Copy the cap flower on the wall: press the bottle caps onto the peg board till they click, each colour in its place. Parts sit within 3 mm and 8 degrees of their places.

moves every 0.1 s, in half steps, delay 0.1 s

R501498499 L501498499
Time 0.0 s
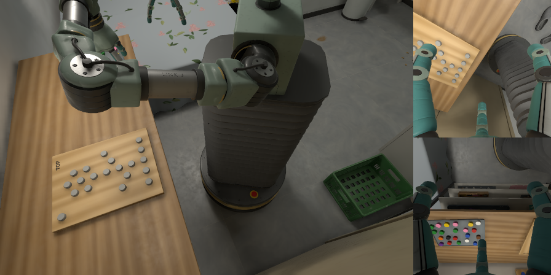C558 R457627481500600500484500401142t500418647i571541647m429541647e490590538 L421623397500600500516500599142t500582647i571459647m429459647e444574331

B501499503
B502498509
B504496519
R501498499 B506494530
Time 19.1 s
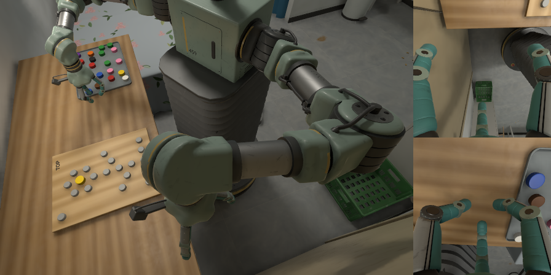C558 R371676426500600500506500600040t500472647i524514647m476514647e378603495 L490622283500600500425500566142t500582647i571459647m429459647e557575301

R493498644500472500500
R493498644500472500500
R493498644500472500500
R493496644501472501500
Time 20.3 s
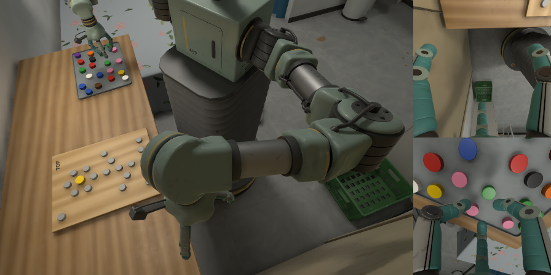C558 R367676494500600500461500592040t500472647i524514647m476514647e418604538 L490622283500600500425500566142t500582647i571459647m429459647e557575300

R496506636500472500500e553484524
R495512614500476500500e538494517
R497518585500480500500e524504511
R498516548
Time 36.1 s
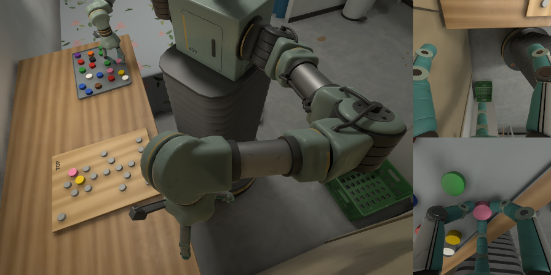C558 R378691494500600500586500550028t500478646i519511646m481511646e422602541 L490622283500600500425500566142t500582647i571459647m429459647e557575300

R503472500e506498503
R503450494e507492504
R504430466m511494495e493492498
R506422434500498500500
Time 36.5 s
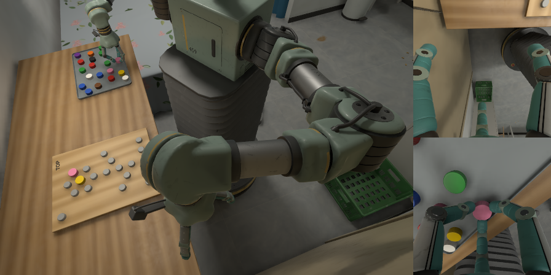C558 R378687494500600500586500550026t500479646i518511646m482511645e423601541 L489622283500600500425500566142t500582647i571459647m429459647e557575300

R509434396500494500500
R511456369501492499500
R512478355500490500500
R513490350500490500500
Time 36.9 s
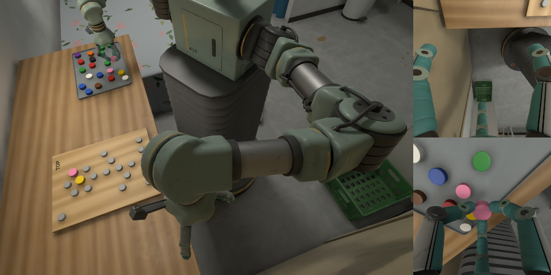C558 R379677477500600500585500553026t500479646i518511646m482511645e411601534 L490622283500600500425500566142t500582647i571459647m429459647e557575300

R513496350500490500500
R513496350500490500500
R513498350500490500500
R513498350499490501500
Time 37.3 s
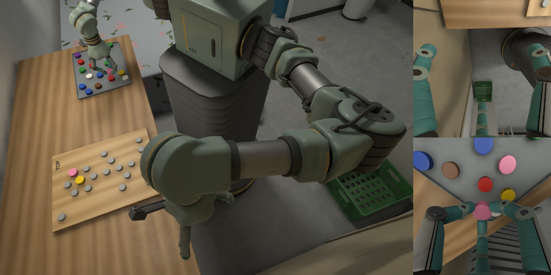C558 R380677452500600501582499558026t500479646i518511646m482511645e392603517 L489622283500600500425500566142t500582647i571459647m429459647e557574300

R513498350499490501500
R513496350499488501500e417504350
R513496350500488500500
R513496350500490500500
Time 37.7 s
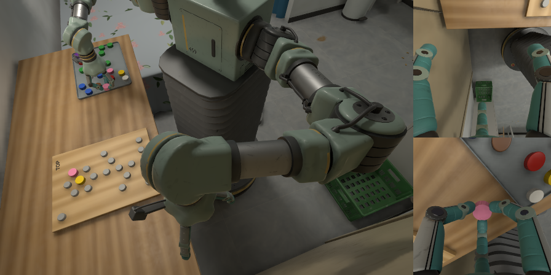C558 R382677428500600500578500563026t500479646i518511646m482511645e378604493 L490622283500600500425500566142t500582647i571459647m429459647e557575300

R513498350500490500500
R513498350497490500500
R513498350497490500500
R515496352497490500500
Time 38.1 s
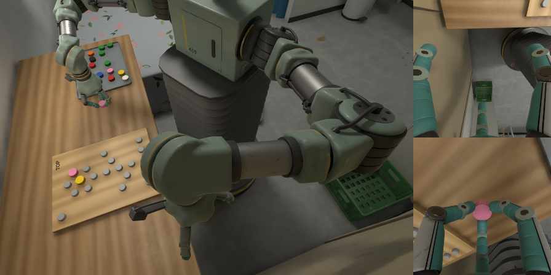C558 R384677403500600501574500567026t500479646i518511646m482511645e371605468 L490622282500600500425500566142t500582647i571459647m429459647e557575300

R515496352500490500500
R512498352500490500500
R512498352499490501500
R512496352499490501500
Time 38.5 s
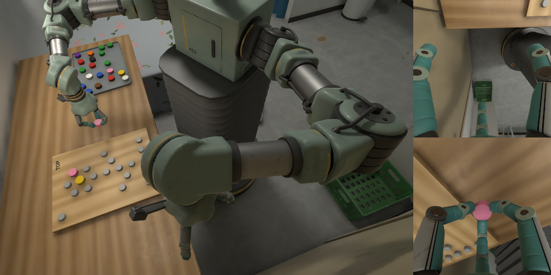C558 R385677378501600501570499571026t500479646i518511646m482511645e372605443 L490622282500600500425500566142t500582647i571459647m429459647e557575300

R512496352499488501500i488492494m510493496
R512496352499488501500
R512498355499490501500
R511502360499490501500
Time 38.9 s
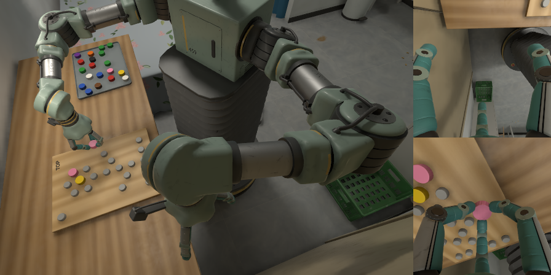C558 R387677354500600501565499576026t500479646i518510646m482510646e379606419 L490622282500600500425500566142t500582647i571459647m429459647e557575300

R511504383497492500500
R508508413497492500500
R504506449
R502502479499498501500
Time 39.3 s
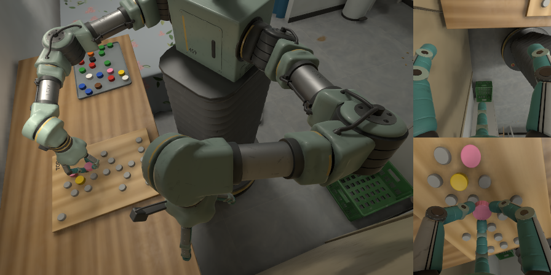C558 R389678334501600501562499579026t500479646i518510646m482510646e389607404 L490623282500600500425500566142t500582647i571459647m429459647e557575300

hold
R500498503
hold
hold
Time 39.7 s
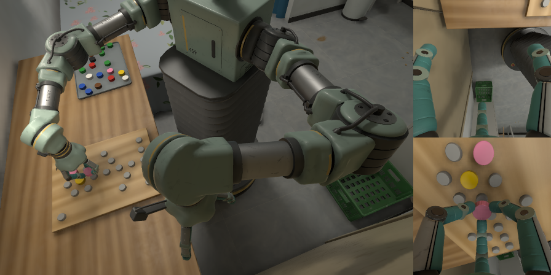C558 R389678333500600500561500579026t500479646i518510646m482510646e390607403 L490622282500600500425500566142t500582647i571459647m429459647e557574300

R500512503
R499526501
R500536503m511494495
R500536503
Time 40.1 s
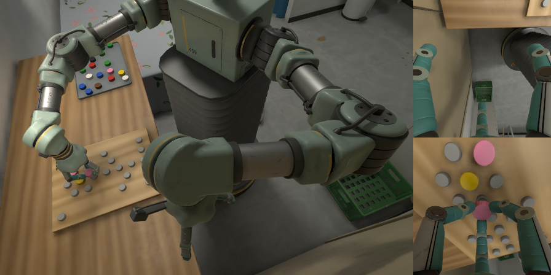C558 R389681332500600500561500579026t500479646i518510646m482510646e390608402 L490622282500600500425500566142t500582647i571459647m429459647e557575300

R500532503
R500526503
R500520503
R500510503
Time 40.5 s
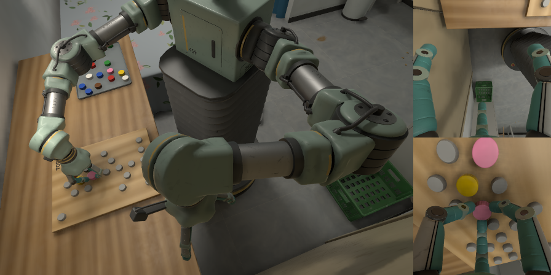C558 R388687332500600500561500579026t500479646i518510646m482510646e391613402 L490623282500600500425500566142t500582647i571459647m429459647e557575300

R501504504
hold
hold
hold
hold
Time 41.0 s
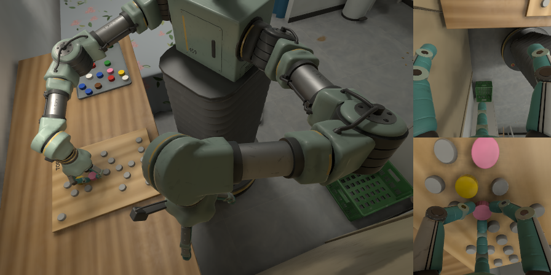C558 R389688332500600500561500579026t500479646i518511646m482510646e391613402 L490622282500600500425500566142t500582647i571459647m429459647e557575300

R500504503t500518491i477485485m523487486
R500510503t500530481i464478469m536479470
R500516503t500536475i459475459m541476460
R500520503m540476462
R500526503m540477463
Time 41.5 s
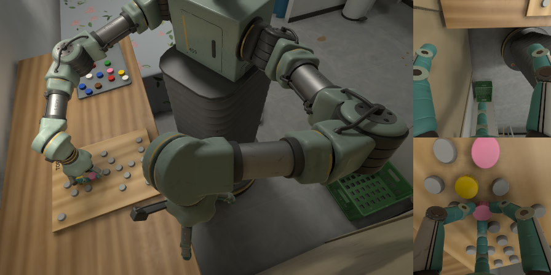C558 R389688332500600500561500579023t500481645i517510645m483510644e391614401 L490622282500600500425500566142t500582647i571459647m429459647e557575300

R501528504t500534477i459475461
R501528504i459476461m540477462
R501528504
hold
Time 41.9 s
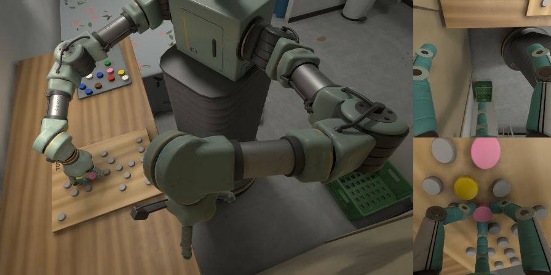C558 R389689332500600500562501579023t500481644i517511644m484510644e392615401 L490622283500600500425500566142t500582647i571459647m429459647e557575300

hold
R501516504t500518490i475485485m524486485
R501508504t500499500i499499500m501500500
R501504504t500498500i501500500m499500500
R500500503t500498500i501501500m498501500
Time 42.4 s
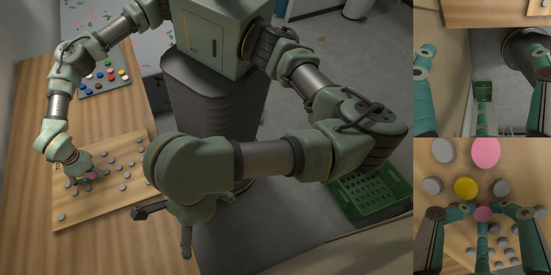C558 R389689332500600500562500579025t500481644i518511645m483511644e392614401 L490622283500600500425500566142t500582647i571459647m429459647e557575300

R501496504t500497500i502501500m498501500
R501488504t500499500i500500501m500500501
R500470506t500499500i501500500m499500500
R498450513
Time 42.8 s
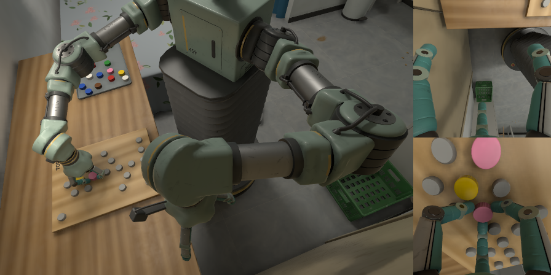C558 R389689332500600500561500579030t500477644i520512645m481512645e391614401 L490623282500600500425500566142t500582647i571459647m429459647e557575300

R496436542500498500500
R492434579500496500500t500499501i501501501m498501501
R488448613500492500500t500497501i503501501m497501501
R486466634499490499500t500496502i503502502m496502502
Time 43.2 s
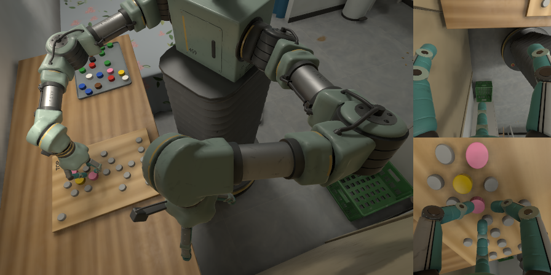C558 R388679339499600500560500580032t500477645i521513645m480512645e383606412 L490623282500600500425500566142t500582647i571459647m429459647e557574300

R484484644501488499500t500496501i503501501
R484494647501488499500t500497501i502501501
R485498648501488499500
R485498648501488499500m499500500
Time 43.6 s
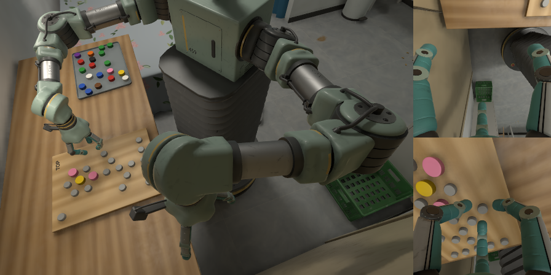C558 R385677362500600500555500584039t500473646i524514646m476514646e374604434 L490622283500600500425500566142t500582647i571459647m429459647e557575300

R487496647500488500500
R486496645500488500500
R486498645500488500500
R484498647501488499500
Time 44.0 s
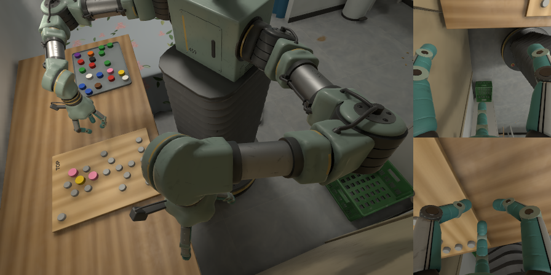C558 R383676386499600500549501587040t500472646i524514647m476514646e371603457 L490622282500600500425500566142t500582647i571459647m429459647e557575300

R486498645501488499500
R486498645501488499500
R487498647501488499500
R487498647500488500500
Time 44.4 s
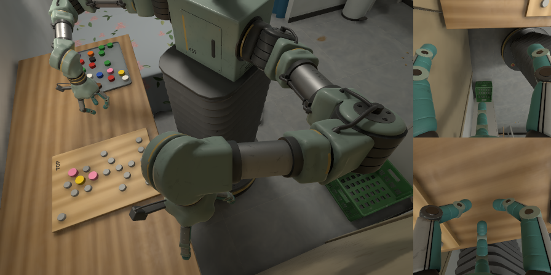C558 R380677407500600500544500590040t500472646i524514647m476514646e372602475 L490622283500600500425500566142t500582647i571459647m429459647e557575300

R486498645500488500500
R486498645500488500500
R486498645503488500500
R487498644503488500500
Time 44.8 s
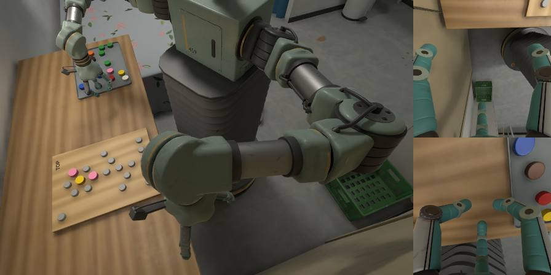C558 R378677430500600499538501593040t500472646i524514647m476514646e380603500 L490622283500600500425500566142t500582647i571459647m429459647e557575300

R487502641501488501500
R487506635500488500500
R489514611500490500500
R493520583500492500500e552504550
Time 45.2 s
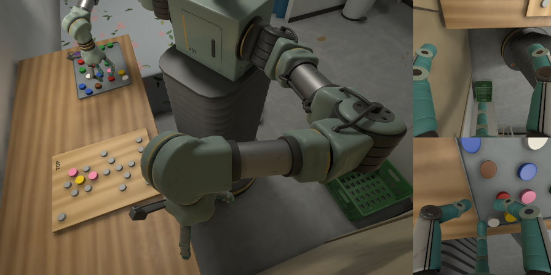C558 R375677454500600500531500595040t500472646i524514647m476514646e395603520 L490622283500600500425500566142t500582647i571459647m429459647e557575300

R497518547e528510524
Re510504510
hold
hold
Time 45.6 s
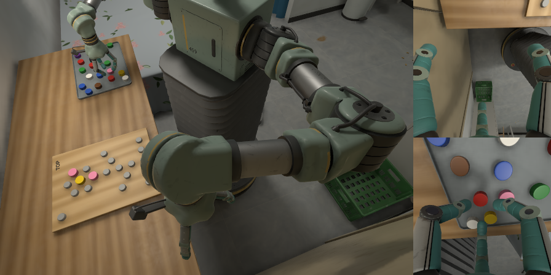C558 R374680464500600500528500596040t500472646i524514647m476514646e402604527 L490622283500600500425500566142t500582647i571459647m429459647e557575300

hold
hold
R503516497
R504534493
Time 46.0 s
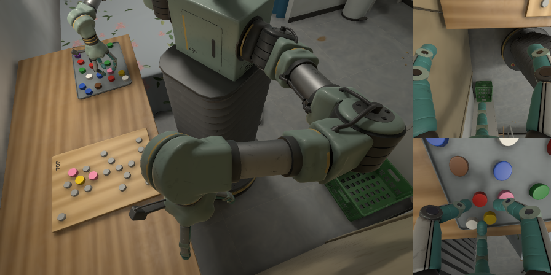C558 R374681464500600500528500596040t500472646i524514647m476514646e402604527 L490622283500600500425500566142t500582647i571459647m429459647e557575300

R504548493
R504550496t500503500i497498500m503498500
R503540500t500504500i496497500m504498500
R503528500
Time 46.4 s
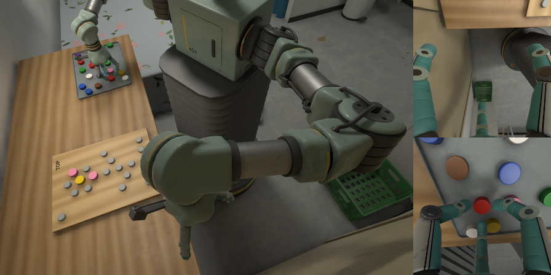C558 R375689463500600500528500596036t500474646i522513647m477513646e399604524 L489622283500600500425500566142t500582647i571459647m429459647e557575300

R501516501t500504500i496497500m504498500
Rt500504500i496498500m504498500
Rm504498500
R503496500t500501500i497498499m503498499
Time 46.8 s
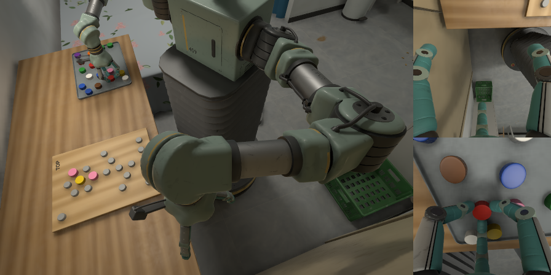C558 R374691463500600500528500596028t500478646i519511647m481511647e398604524 L490622283500600500425500566142t500582647i571459647m429459647e557575300

Rt500505498i492495496m508495496
R503492500t500509496i487492493m512493493
R503474500i486493493m513493493
R503452494t500509496m512493494
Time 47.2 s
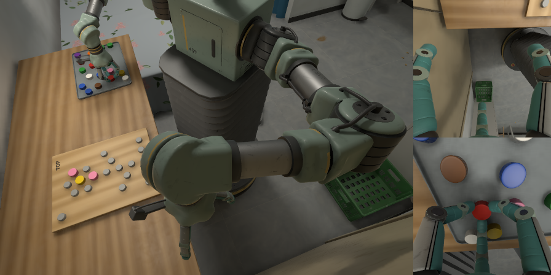C558 R375691463500600500528500596026t500478646i518509646m482510646e398604524 L490622283500600500425500566142t500582647i571459647m429459647e557575300

R502430468500502500500i487494494m511493495
R505420435500504500500
R506432395500508500500
R508454372500510500500
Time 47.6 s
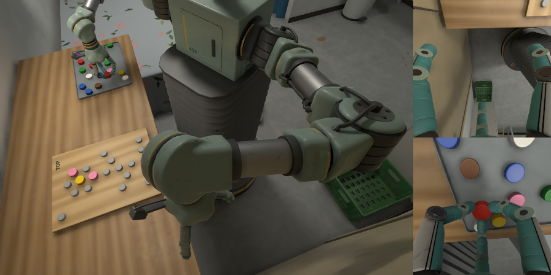C558 R375679455500600500530500595026t500479646i518510646m482510646e395603521 L490622283500600500425500566142t500582647i571459647m429459647e557575300

R509478357500514500500
R509490355500514500500e410490360
R509496352500516500500e417488353
R509496352500514500500e430488346
